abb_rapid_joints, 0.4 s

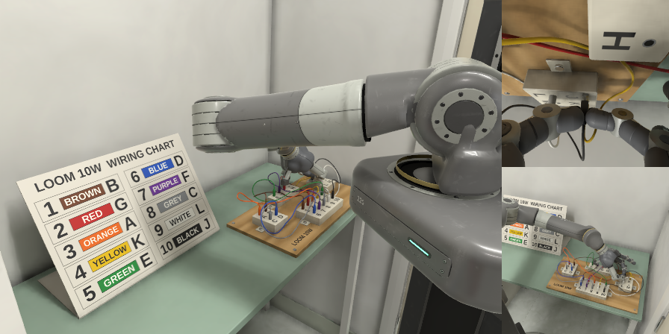R joints 38 100 -71 92 -97 -34 132, -70 -655 57, -63 -35 -69, 51 -86 -3, 1, tips 0 -14 158, 30 95 177, 0 10 161, -30 95 177. Torso joints 849. Base. Camera 464 377 562, -27 -88 -38, -96 29 1
MoveAbsJ [38.3,99.8,-71.3,92.0,-96.5,-34.4,131.6], vmax, fine, tool0;
g_MoveTo 1.0;
Set_thumb [0.0,-13.9,158.4];
Set_index [30.3,94.9,176.6];
Set_middle [0.0,10.5,160.6];
Set_ring [-30.3,95.1,176.6];
Set_torso [849.4];
Set_base [0.0,0.0,0.0];

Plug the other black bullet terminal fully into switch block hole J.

MoveAbsJ [38.7,100.4,-70.9,91.3,-96.4,-34.3,131.8], vmax, fine, tool0;
g_MoveTo 0.0;
Set_thumb [0.0,4.1,145.4];
Set_index [30.3,94.8,176.7];
Set_middle [0.0,-18.6,139.6];
Set_ring [-30.3,95.1,176.1];
Set_base [0.1,0.0,0.0];
